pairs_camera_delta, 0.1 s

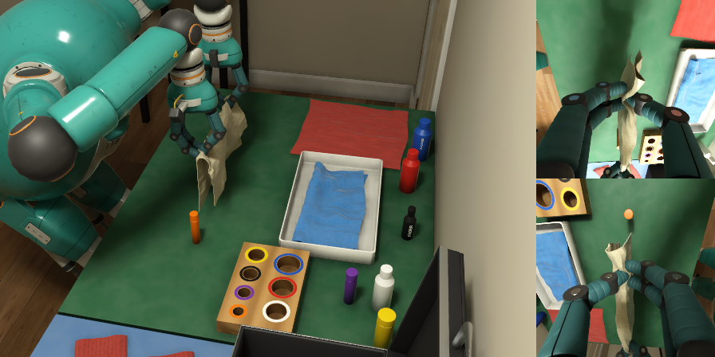R -124 -54 1166, 9 80 59, -97 -6 23, 0, tips 0 -4 141, 12 6 144, -12 7 144. L -87 -159 1300, 8 80 60, 97 6 -22, 0, tips 0 7 143, 12 -7 143, -12 -5 143. Base. Camera 847, 0 -79 -62

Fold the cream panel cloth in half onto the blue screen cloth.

R: position x=+31 y=-4 z=-13 rotation rx=-0.5 ry=+1.2 rz=-2.2 thumb thumb_x=+0 thumb_y=+5 thumb_z=-2 index index_x=+0 index_y=-9 index_z=-5 middle middle_x=+0 middle_y=-10 middle_z=-5 | L: position x=+30 y=-4 z=-12 rotation rx=-0.5 ry=+1.4 rz=-2.1 thumb thumb_x=+0 thumb_y=-8 thumb_z=-4 index index_x=+0 index_y=+9 index_z=-5 middle middle_x=+0 middle_y=+8 middle_z=-4 | base forward=+0 left=+0 turn_left=+0.0
